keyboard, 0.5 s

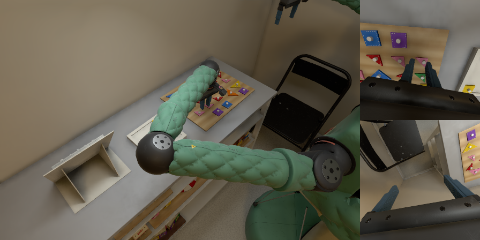R 549 605 1246, 0 100 0, -81 0 -58, 110. L 118 837 835, -1 100 0, -81 -1 -59, 27. Camera 912, 0 75 66, 100 1 0

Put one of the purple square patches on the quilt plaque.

R> d1 L> d60 f16 w13 x3
